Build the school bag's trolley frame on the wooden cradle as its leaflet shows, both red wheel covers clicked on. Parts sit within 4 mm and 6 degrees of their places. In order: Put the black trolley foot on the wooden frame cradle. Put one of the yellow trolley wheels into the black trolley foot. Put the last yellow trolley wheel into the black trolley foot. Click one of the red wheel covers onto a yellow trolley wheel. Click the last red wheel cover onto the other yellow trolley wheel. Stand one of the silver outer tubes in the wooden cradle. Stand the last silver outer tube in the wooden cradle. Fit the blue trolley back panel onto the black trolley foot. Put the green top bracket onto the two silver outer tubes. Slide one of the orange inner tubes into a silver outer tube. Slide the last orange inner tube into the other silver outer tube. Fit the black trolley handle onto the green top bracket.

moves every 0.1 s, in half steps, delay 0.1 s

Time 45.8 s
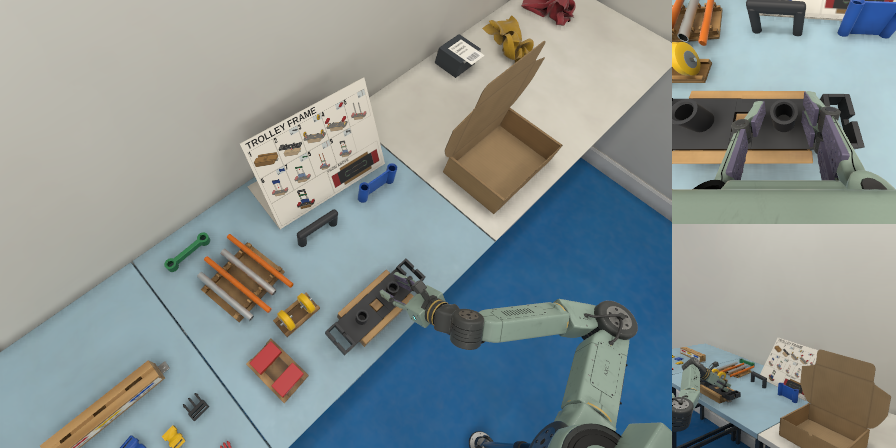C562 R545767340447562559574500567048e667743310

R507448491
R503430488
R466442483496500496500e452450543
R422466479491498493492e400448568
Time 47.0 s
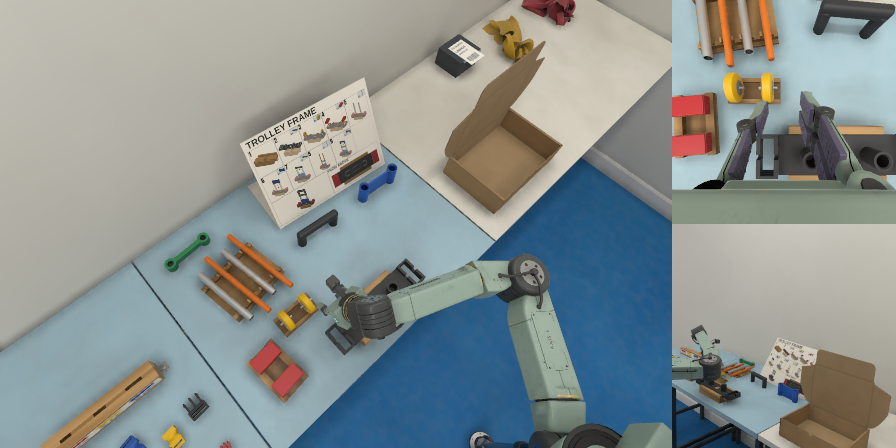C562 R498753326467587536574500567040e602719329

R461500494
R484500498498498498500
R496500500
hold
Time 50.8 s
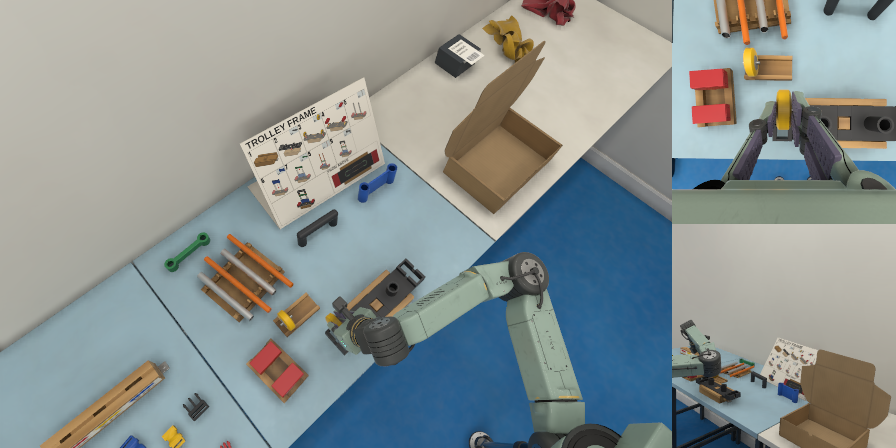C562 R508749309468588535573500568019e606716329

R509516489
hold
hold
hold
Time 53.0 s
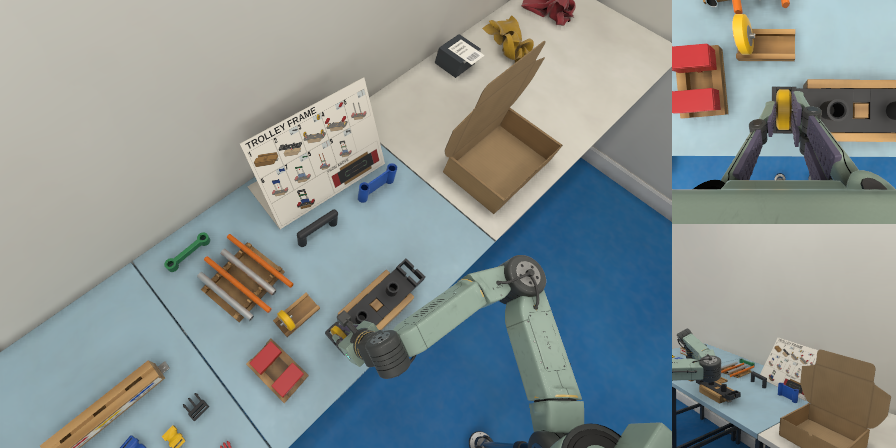C562 R510760307469589534574500568019e607721330

R500510500
R500510500
R500510500
R500512500
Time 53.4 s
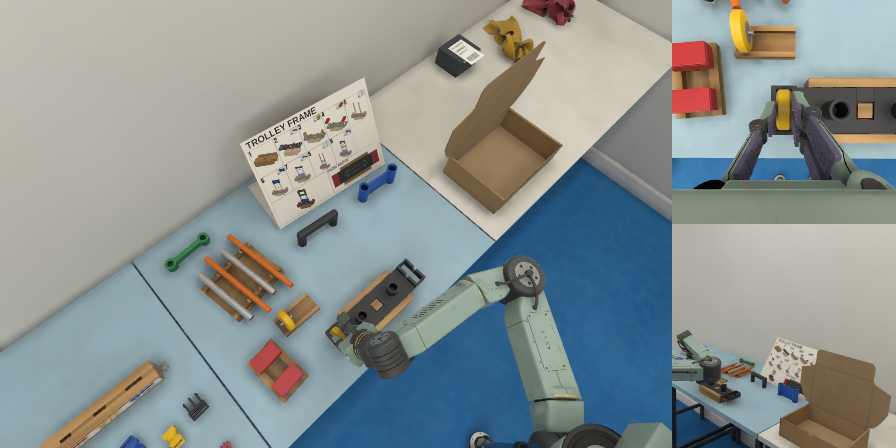C562 R510763307469589534574500568019e607723330

R500510500
R500510500
R500510498
R500510498
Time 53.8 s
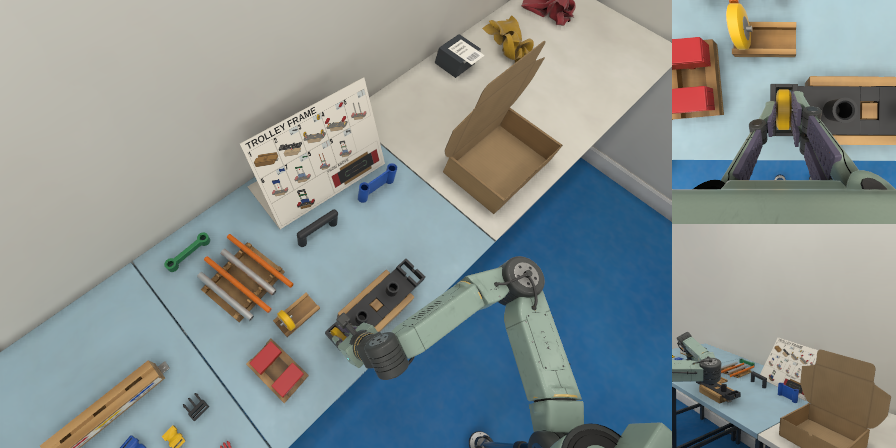C562 R510765307469589534574500568019e607724330

R500508500
hold
hold
R500504500500500500517
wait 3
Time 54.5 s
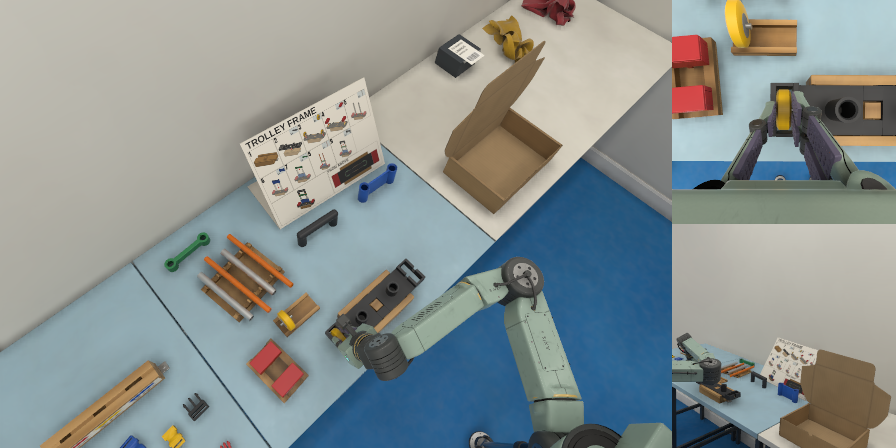C562 R510766307469589534574500568019e607724330

hold
hold
R502504502
hold
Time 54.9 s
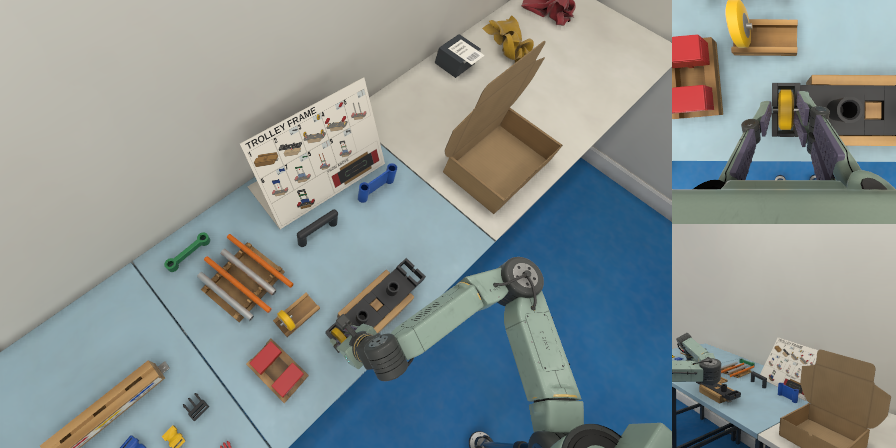C562 R510766307469589534574500568035e607724330

hold
hold
R504490496
R507472491
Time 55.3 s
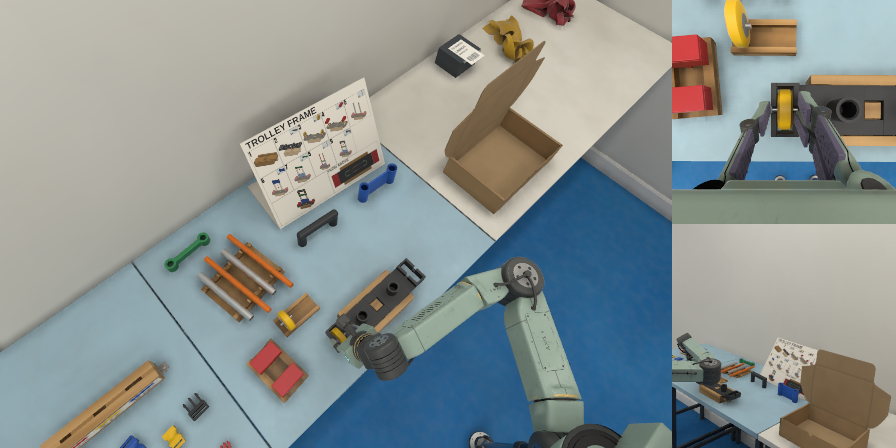C562 R510766307469589534574500568035e607724330

R515442485
R510424483500500500504
R462448502
R410482523
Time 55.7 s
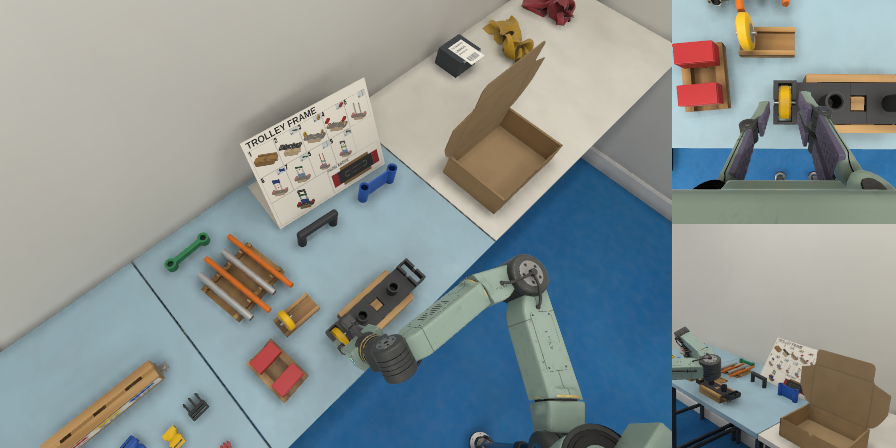C562 R511753304469589534574500568039e604717329

R385500535
R387502535
R408502529e430502481
R430502521e446504483
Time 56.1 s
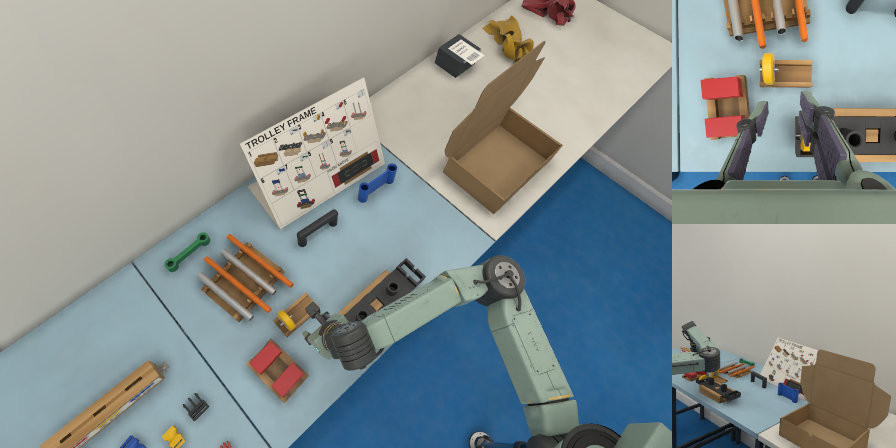C562 R488753311470589533574500567040e586716325

R457502514
R479500508
R492500503
hold
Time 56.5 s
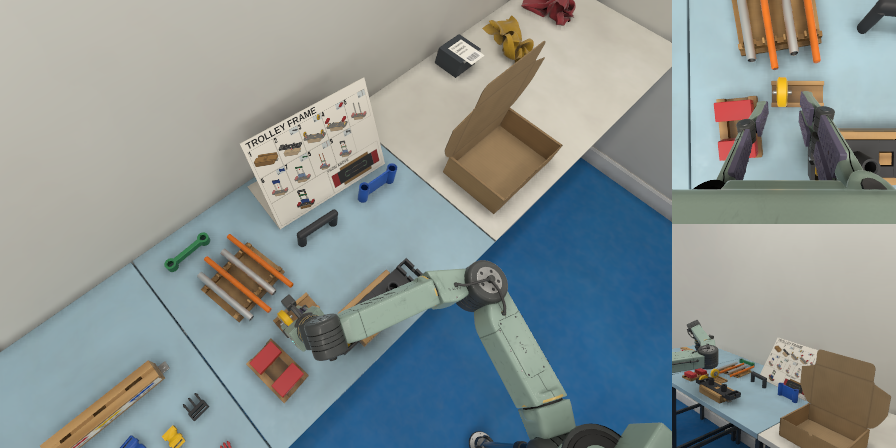C562 R480753313470589534574500567040e582716324

hold
hold
hold
R494514505
R489528511
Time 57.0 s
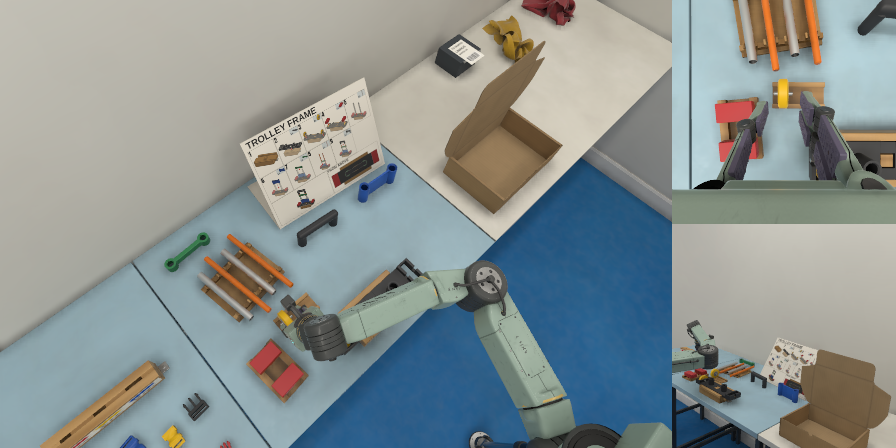C562 R480753314469589534574500568040e582716324

R483542516
R480552518
R480552518
R484544518
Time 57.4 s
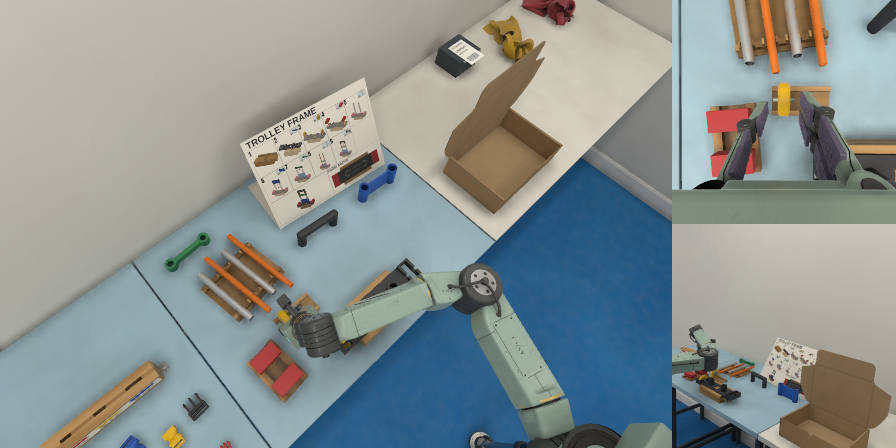C562 R476763317469589534574500568040e580721323

R489528513
R496516504
R498506500500500500500
R500500500
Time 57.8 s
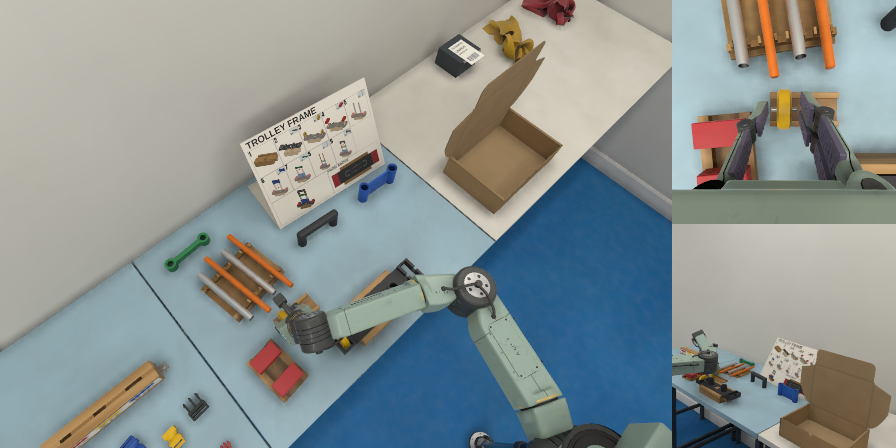C562 R474769319469589534574500568040e579723323

hold
R500498500500500500468
R500500500
hold
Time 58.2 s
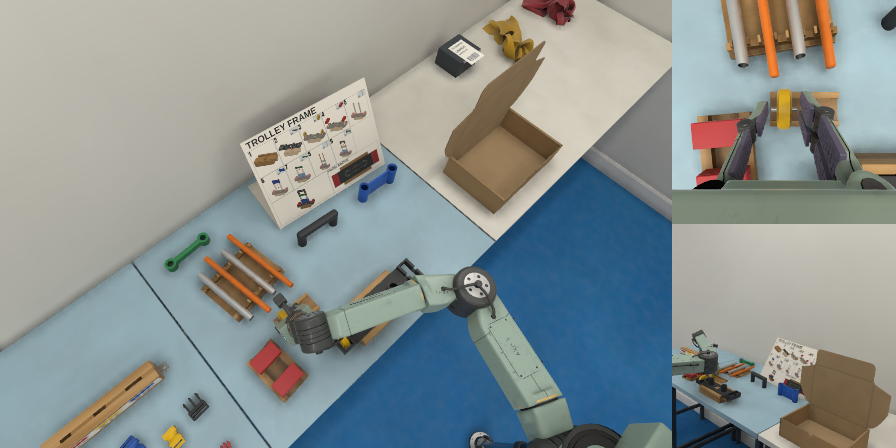C562 R474768319469589534574500568037e579723323

hold
hold
hold
hold
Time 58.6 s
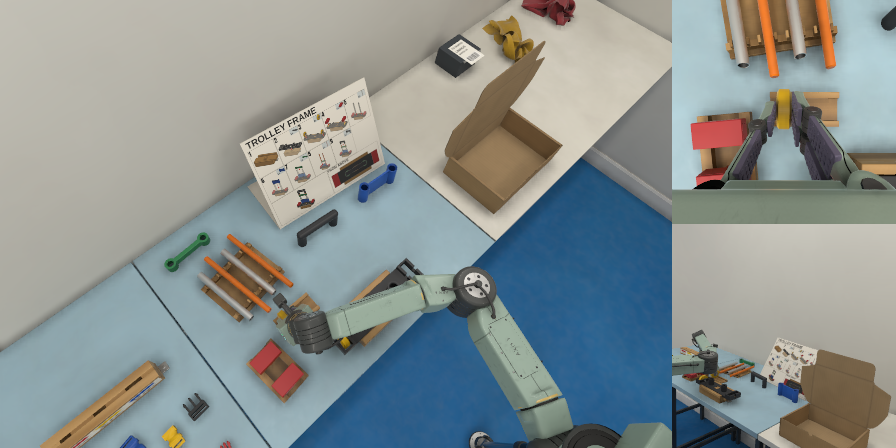C562 R474768319469589534574500568019e579723323

hold
hold
hold
R504480504
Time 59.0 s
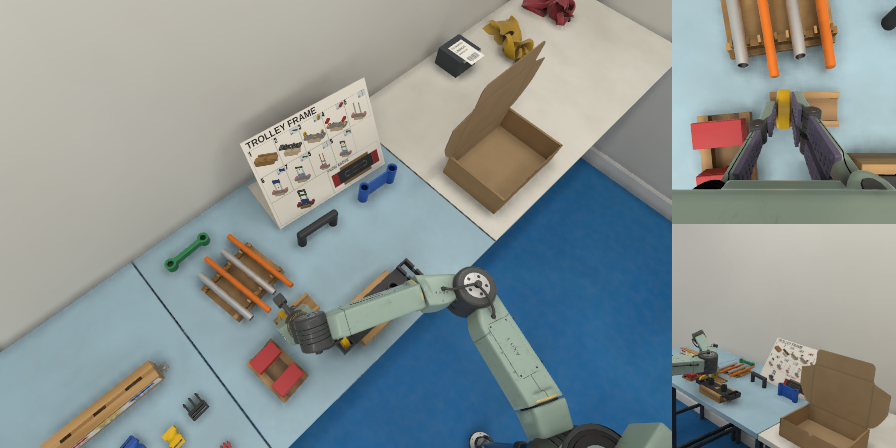C562 R474768319469589534574500568019e579723323

R513458507
R540438518
R567428530500500502500
R586434538500500502500
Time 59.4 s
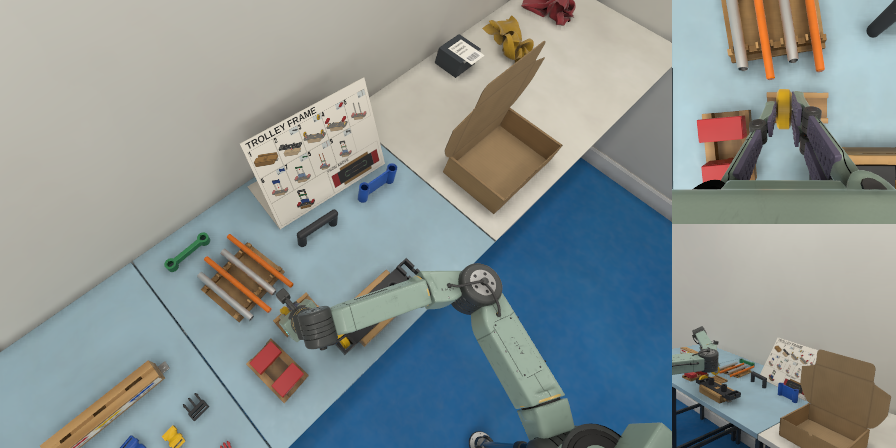C562 R480758322469589534574500568019e587718326

R597446543502500502500
R605458544502500502500
R607468542502500502500e608506512
R611476544
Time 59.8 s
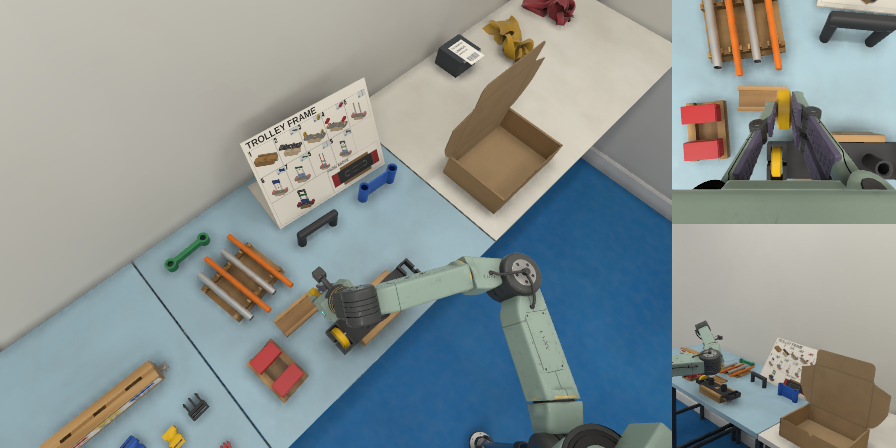C562 R501747331467587535574501568019e610716330

R611482544502500500500
R613488541
R613494541
R612504539
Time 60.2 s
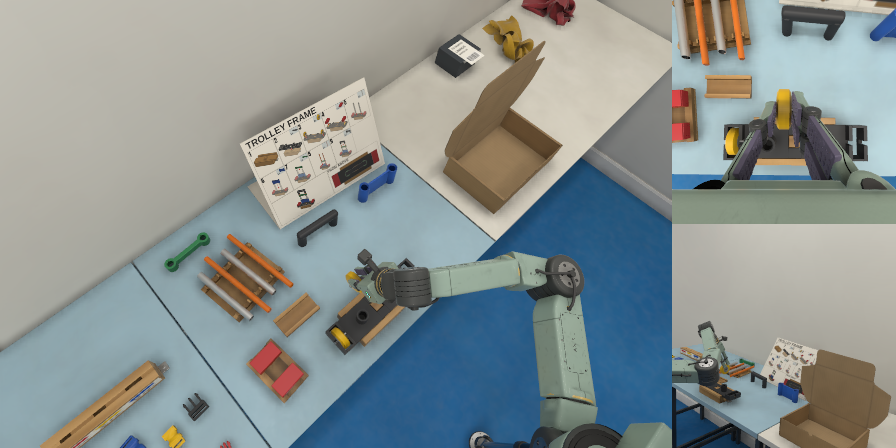C562 R525743340466587537573500568019e635719327

R612516539498500498500
R608526540496502496500
R600532537493502495500
R579530530e557534468
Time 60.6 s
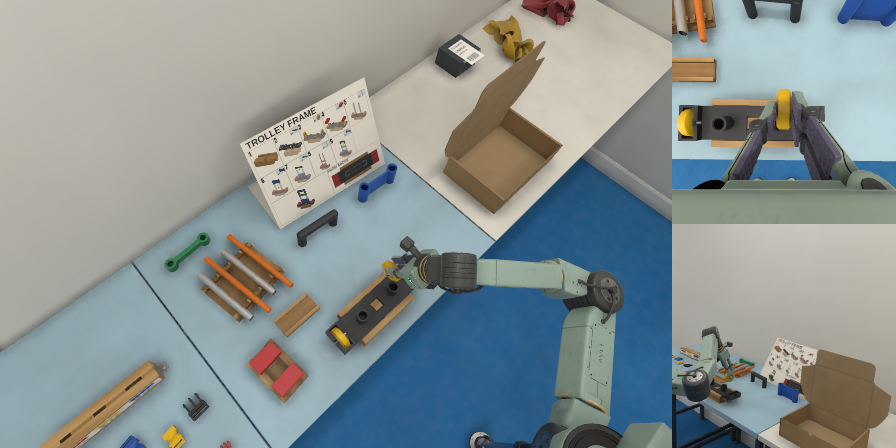C562 R549747348467588535574501567019e656725319

R556522521498500496500e540526476
R533514513
R519506506
R506502501
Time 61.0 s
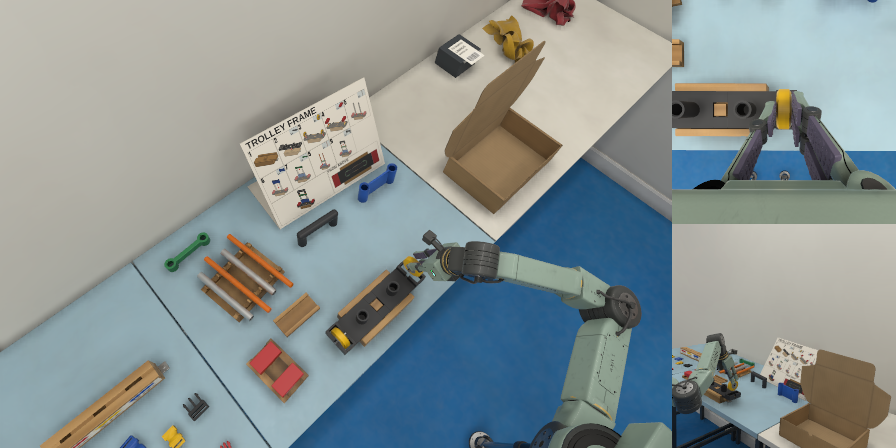C562 R560752352469589533574500567019e662729315

hold
R500500500
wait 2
R500502502
R498506502
R498510502
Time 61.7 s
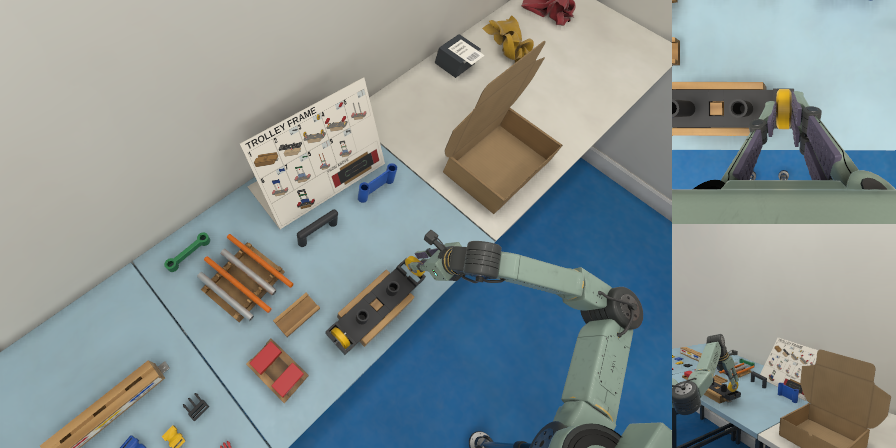C562 R560752353469589533574500567019e662730315

R498512500
R500512500
R500510500
R500510500
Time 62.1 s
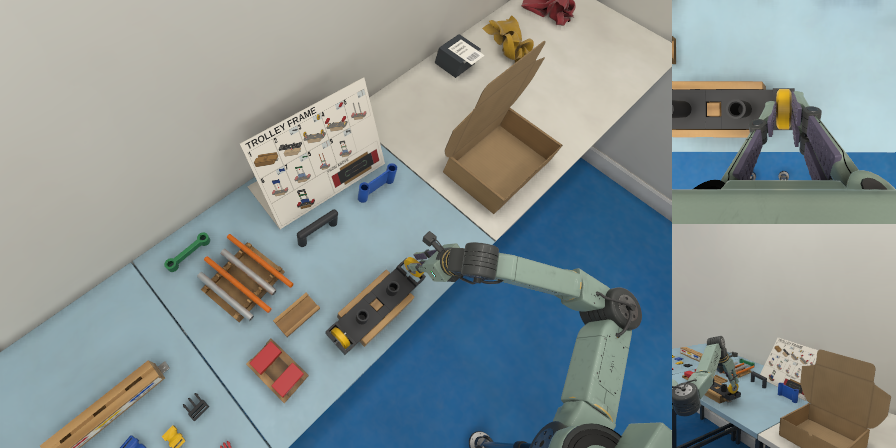C562 R560755353469589533574500567019e662731315

R500510500
R500510500
R500510500
R500512500
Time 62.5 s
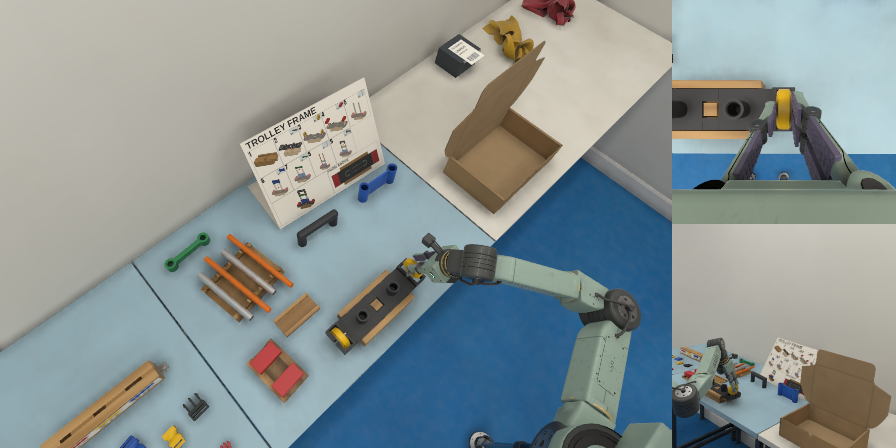C562 R560757353469589533574500567019e663732315

R500512500
R500510500
R500510500
R500510500
